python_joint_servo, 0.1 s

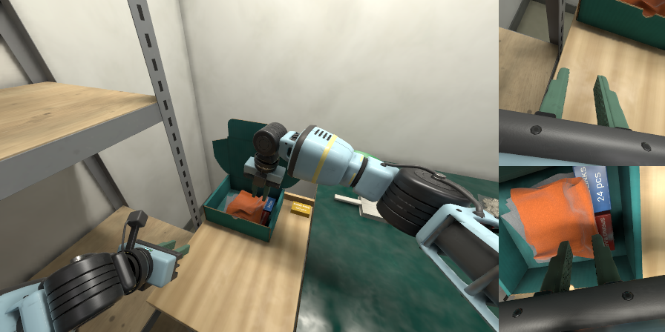R joints 111 19 -78 69 79 -89 80, 628 -102 103, 5 9 -99, -51 -85 -11, 24. L joints 67 43 -51 136 28 -81 45, 480 129 101, 65 -30 -70, -42 -91 0, 30. Torso joints 359. Base. Head -8 36. Camera 217 -12 525, 80 -11 -59, -14 -99 0
right.servo_j([1.929, 0.331, -1.356, 1.208, 1.384, -1.554, 1.390])
right.gripper.move(0.024)
left.servo_j([1.164, 0.754, -0.894, 2.379, 0.482, -1.405, 0.791])
left.gripper.move(0.030)
torso.move(0.359)
base.move(0.000, 0.000, 0.000)
head.move(-0.137, 0.630)

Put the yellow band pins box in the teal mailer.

right.servo_j([1.939, 0.326, -1.352, 1.202, 1.390, -1.572, 1.391])
